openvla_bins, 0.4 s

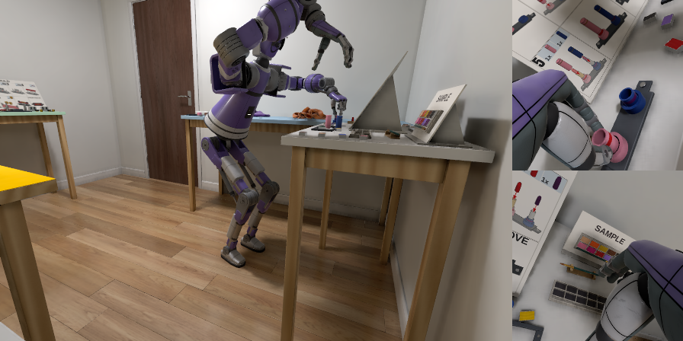R 251 -352 798, -2 97 26, 78 18 -60, 96, tips 15 -12 123, 21 106 124, 4 106 125, -13 107 122. L 464 -311 1346, 9 98 17, -41 -12 91, 9, tips 15 -30 124, 15 -61 125, 7 -45 63, -10 -43 55. Base. Camera 929, 2 -97 -26

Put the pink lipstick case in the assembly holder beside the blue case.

128 128 128 128 128 128 255 128 128 128 128 128 128 128 128 128 128 128 128 128 136 130 128 128 128 0 128 128 128 128 128 128 128 128 128 128 128 128 128 128 128
